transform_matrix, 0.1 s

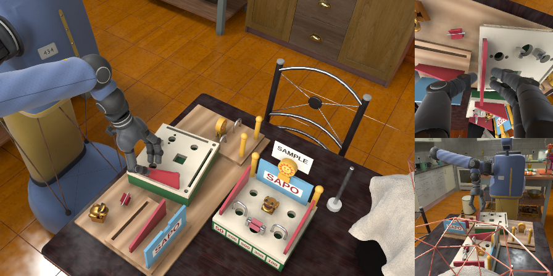R 683 -174 152, 33 12 -94, -16 99 7, 27, tips 0 -25 177, 15 24 178, -15 24 178. Base. Camera 1229 -756 1139, -34 58 -74, 84 54 3
matrix: -0.931 -0.159 0.327 0.683 -0.128 0.985 0.115 -0.174 -0.341 0.066 -0.938 0.152; gripper: 0.027; thumb: 0.000 -0.025 0.177; index: 0.015 0.024 0.178; middle: -0.015 0.024 0.178
base: 0.000 0.000 0.000

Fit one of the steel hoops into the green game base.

matrix: -0.931 -0.206 0.303 0.684 -0.174 0.976 0.128 -0.155 -0.322 0.066 -0.944 0.177; thumb: 0.000 -0.026 0.177
